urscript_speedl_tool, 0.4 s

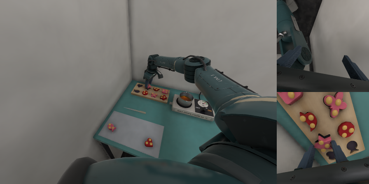R 76 489 622, -10 99 8, -61 0 -79, 44. L -266 793 -202, -23 81 54, -94 -33 10, 110. Base. Head -27 43. Camera 1340, 0 68 74, 100 0 0

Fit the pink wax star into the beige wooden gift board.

speedl(in_tool([0.005, 0.001, 0.016, 0.05, -0.12, -0.01]), a=5) # right
rq_move(161) # right
speedl(in_tool([0.000, 0.000, 0.000, 0.00, 0.00, 0.00]), a=5) # left
rq_move(0) # left
set_base([0.000, 0.000, 0.000])
set_head([0.00, 0.00])
